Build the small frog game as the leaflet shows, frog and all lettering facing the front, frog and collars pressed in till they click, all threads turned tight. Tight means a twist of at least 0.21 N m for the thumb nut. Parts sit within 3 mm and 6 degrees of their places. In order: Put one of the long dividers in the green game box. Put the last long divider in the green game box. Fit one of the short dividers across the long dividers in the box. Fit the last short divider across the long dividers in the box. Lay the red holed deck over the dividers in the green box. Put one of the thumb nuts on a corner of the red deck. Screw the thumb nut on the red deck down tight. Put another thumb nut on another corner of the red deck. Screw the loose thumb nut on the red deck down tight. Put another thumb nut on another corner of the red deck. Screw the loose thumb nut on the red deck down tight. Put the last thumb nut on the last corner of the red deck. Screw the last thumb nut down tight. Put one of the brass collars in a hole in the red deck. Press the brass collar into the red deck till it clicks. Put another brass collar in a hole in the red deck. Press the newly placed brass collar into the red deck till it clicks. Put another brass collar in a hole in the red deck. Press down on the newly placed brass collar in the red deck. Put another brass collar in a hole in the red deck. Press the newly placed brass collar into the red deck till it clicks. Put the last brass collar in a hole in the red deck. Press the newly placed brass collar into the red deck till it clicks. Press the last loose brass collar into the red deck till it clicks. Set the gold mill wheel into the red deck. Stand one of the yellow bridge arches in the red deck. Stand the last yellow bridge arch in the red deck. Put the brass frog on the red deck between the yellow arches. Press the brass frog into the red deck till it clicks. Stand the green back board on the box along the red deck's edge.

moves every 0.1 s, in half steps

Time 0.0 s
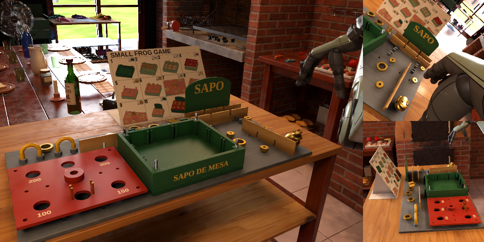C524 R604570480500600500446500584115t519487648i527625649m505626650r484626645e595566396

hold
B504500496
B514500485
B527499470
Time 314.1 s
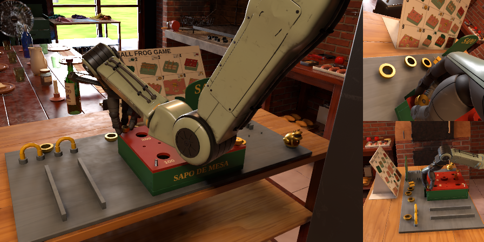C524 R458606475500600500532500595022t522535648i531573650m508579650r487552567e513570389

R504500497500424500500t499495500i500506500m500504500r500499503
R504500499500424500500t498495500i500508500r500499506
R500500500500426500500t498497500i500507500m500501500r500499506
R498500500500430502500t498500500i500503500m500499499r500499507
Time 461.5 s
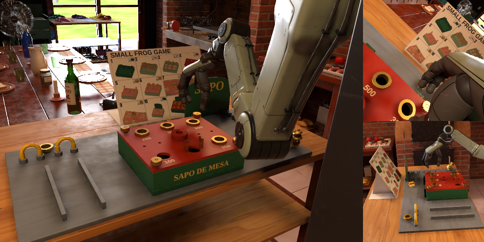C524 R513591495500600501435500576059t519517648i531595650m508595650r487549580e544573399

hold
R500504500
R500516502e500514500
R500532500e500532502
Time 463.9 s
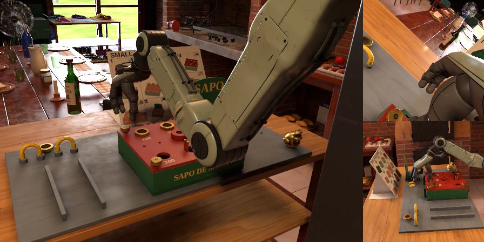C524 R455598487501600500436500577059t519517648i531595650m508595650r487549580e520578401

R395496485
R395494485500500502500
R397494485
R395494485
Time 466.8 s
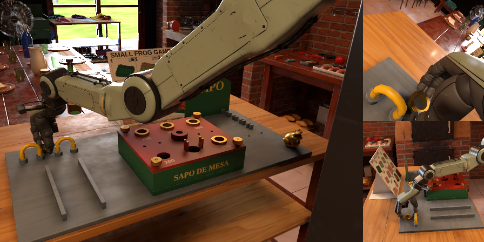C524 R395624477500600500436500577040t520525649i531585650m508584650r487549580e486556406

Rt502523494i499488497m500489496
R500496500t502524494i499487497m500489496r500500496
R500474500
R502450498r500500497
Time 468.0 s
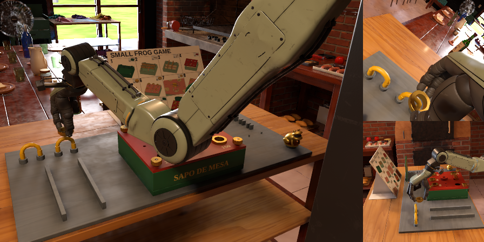C524 R416605469499600500442499581037t520527648i531584650m508582650r487551568e504574394

R599486464498510498500
R599486464498510498500
R599486464498510498500
R600486462498510498500
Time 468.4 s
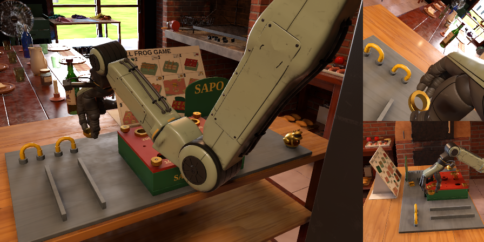C524 R440601460499600501449499586037t520527648i531584650m508582650r487551568e518583385

R598486462498510498500
R598486462498510498500
R598486462499510496500
R597486464499510496500
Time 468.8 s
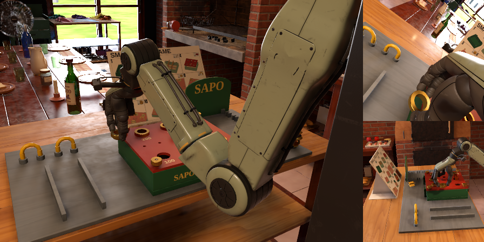C524 R462598451499600501456499590037t520527648i531584650m508582650r487551568e531588376

R599486464498510498500
R599486464498510498500
R595490464498510498500
R578506470498508498500
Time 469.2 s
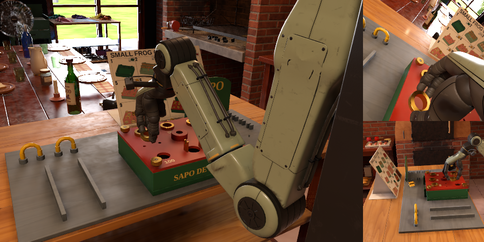C524 R483594443499600501463499593037t520527648i531584650m508582650r487551568e543591365

R555526479498506498500
R530534490
R508534497
R500522500
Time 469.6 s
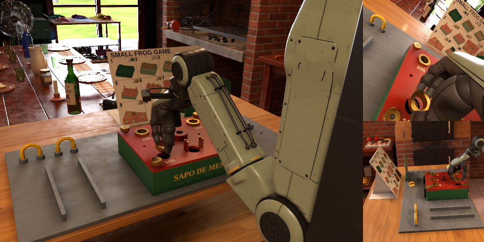C524 R491601440500600500465500594037t520527648i531584650m508582650r487551568e550591357

hold
hold
R502508502
R502516502
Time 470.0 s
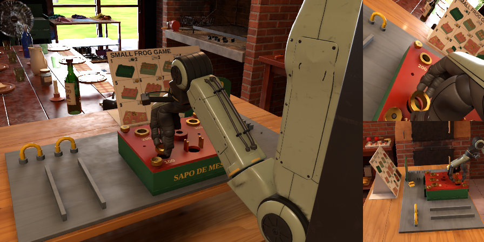C524 R491602441500600500465500594037t520527648i531584650m508582650r487551568e550591356

R502516500
R500510500
R500506500
hold
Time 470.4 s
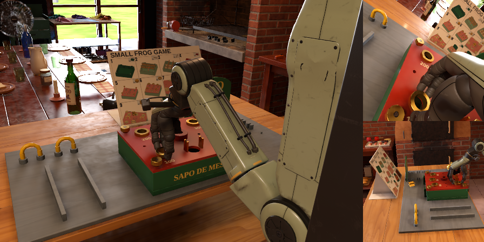C524 R491605441500600500465500594037t520527648i531584650m508582650r487551568e551591355

R500500500
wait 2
Rt501512498i499493499m500494498
R500498500t499500500i500499500m500499500
R500496500t500499500i500501500m500501500
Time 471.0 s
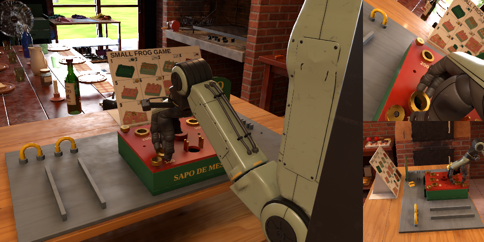C524 R491605441500600500465500594040t519525649i531584650m508583650r487551568e551591355

R500496500
Rt500501500i500501500m500501500
R500498500t500500499i500501500m500501500
Rt500496500i500505500m500505500r500500501
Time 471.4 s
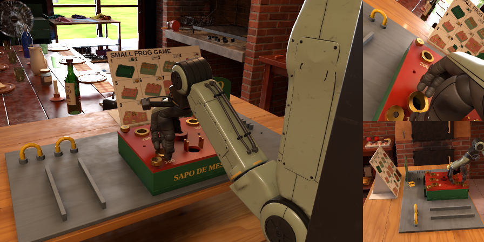C524 R491605441500600500465500594042t519525648i531586650m508585650r487551568e551591355

Rt500495500i500506500m500508500r500498506
Rt500497501m500506500r500499506
Rt500503500i500497500m500497500r500498510
R501492496t500507500i500495500r500499507
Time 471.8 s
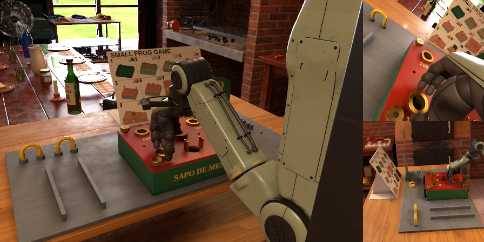C524 R491605441500600500465500594047t519523649i531589650m508588650r487548577e551591355

R501486494i500495500m500495500
R499486496t500505500i500495500m500495500
R498492498t500504500i500495500m500495500
R500496500t500504500i500495500m500495500
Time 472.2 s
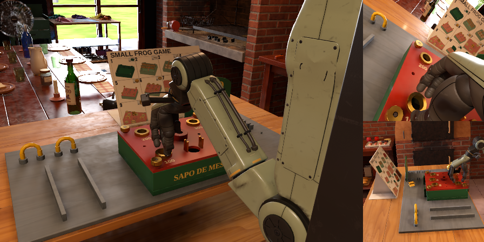C524 R491602440500600500465500594035t520528649i531583650m508583650r487548580e550591356

Rt500504500i500495500m500495500
R500498500t500504500i500495500m501495500
Rt500504500i500494500m501495500
Rt500504500i500494500m500495500
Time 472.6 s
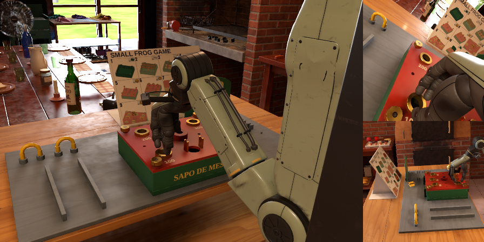C524 R491602440500600500465500594023t520534649i531575650m509576650r487548580e550591356

Rt500504500i500494500m500494500
Rt500504500i500494500m500494500
Rt500505500i500494500m500494500
Rt500505500i500494500m500494500
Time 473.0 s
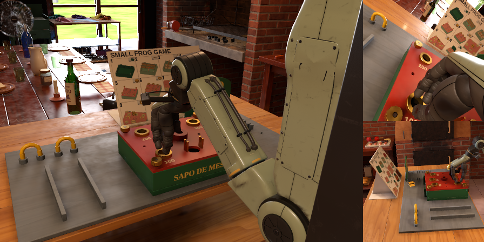C524 R491602440500600500465500594010t520539649i531568650m508568650r487548580e550591356

R500504500t500505500i500494500m500494500
R500510500t500505500i500495500m500495500
R500516500t500505500
R500518500t499505500
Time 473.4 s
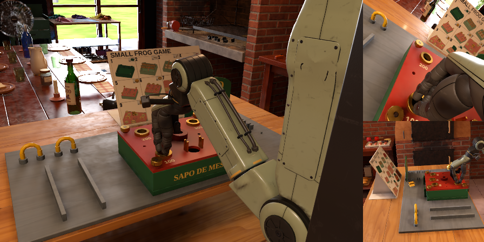C524 R491603440500600500465499594000t520543649i531562650m508562650r487548580e551591355

R502524500t500507500
R502532500t500508498i499497499m500497499
R500538502t502521492i497490496m499491495r500501497
R499540504t502523490i497490495m499490494r500500496
